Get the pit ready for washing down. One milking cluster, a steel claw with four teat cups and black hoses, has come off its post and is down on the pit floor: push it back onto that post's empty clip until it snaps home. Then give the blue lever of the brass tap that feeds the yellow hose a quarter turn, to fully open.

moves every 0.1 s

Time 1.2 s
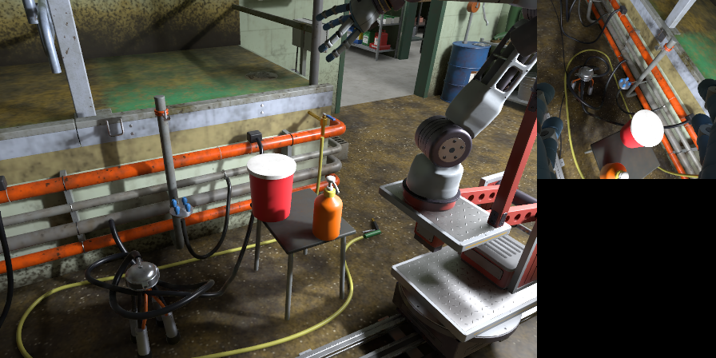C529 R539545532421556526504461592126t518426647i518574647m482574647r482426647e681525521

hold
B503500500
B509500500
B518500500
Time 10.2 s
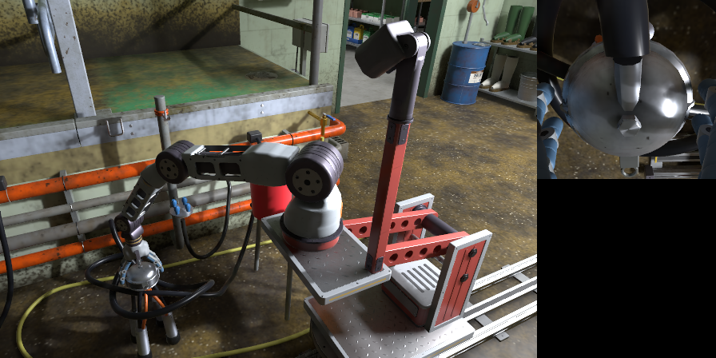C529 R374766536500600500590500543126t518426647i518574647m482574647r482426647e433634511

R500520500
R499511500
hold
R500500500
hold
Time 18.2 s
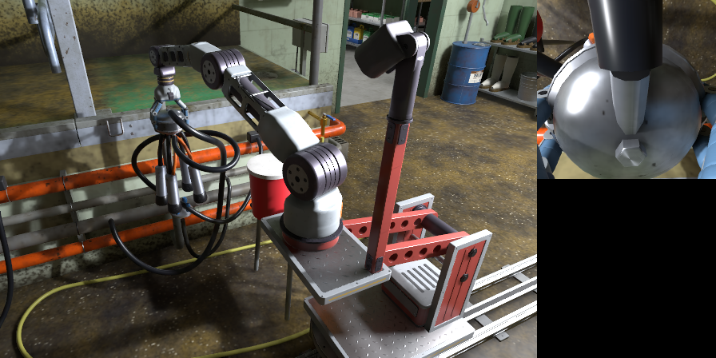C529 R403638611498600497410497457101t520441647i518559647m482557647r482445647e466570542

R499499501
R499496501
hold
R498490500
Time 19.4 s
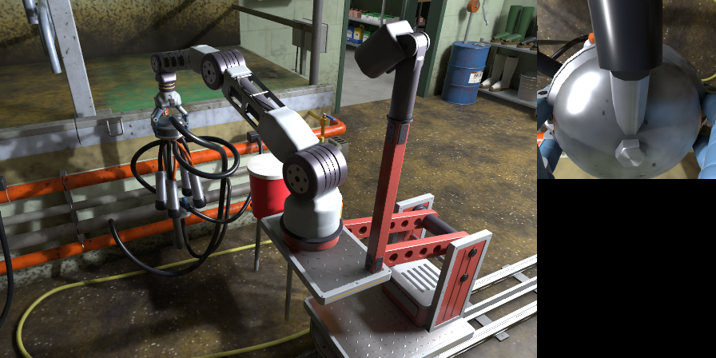C529 R403644611497600497410496457101t520441647i518559647m482557647r482445647e466571542

R499499501500499503500
R499499501
R498500500
R498502500
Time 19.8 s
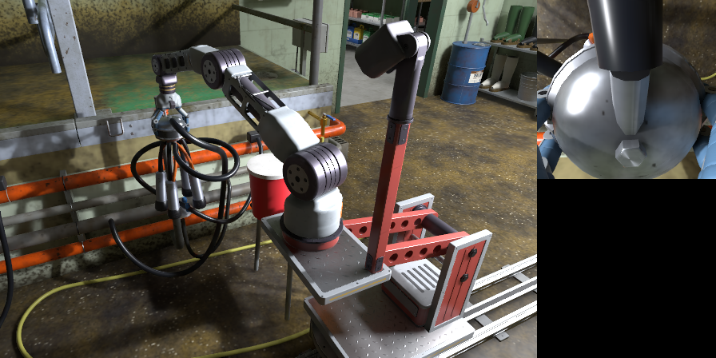C529 R403645611496600498410496457101t520441647i518559647m482557647r482445647e466570542

R499503500
R499505500
R499507500
R499509500
R499511499
R499513499
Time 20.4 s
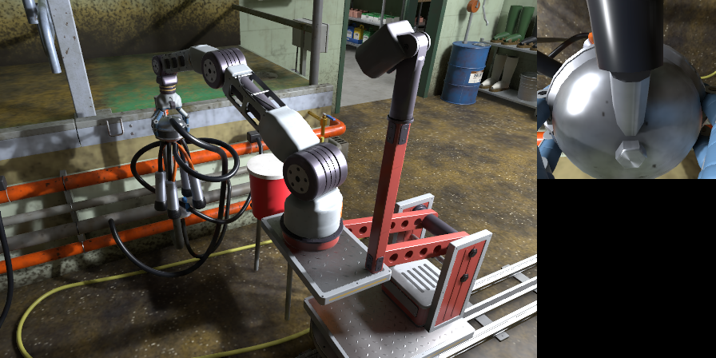C529 R403646611496600499410495457101t520441647i518559647m482557647r482445647e467570542

R499514499
R499516499
R500515499
R500517498
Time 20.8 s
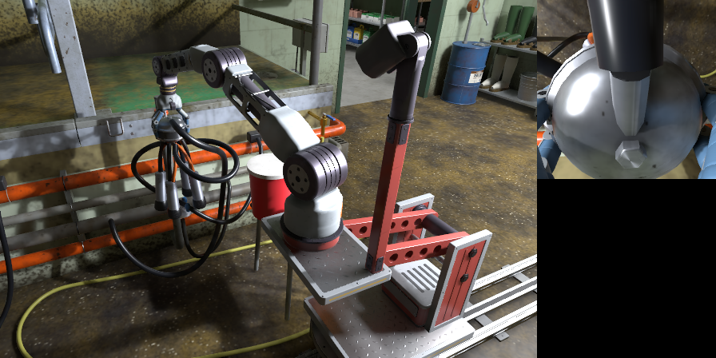C529 R403646611495600499410495457101t520441646i518559647m482557647r482445647e467569542

hold
hold
R500518499
hold
R500517499
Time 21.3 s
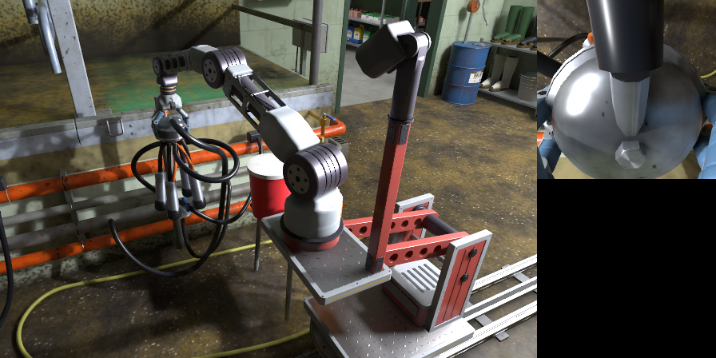C529 R403646611495600499410495458101t520441646i518559647m482557647r482445647e467570542

R499512499
R499505499
R499498499
R499491500
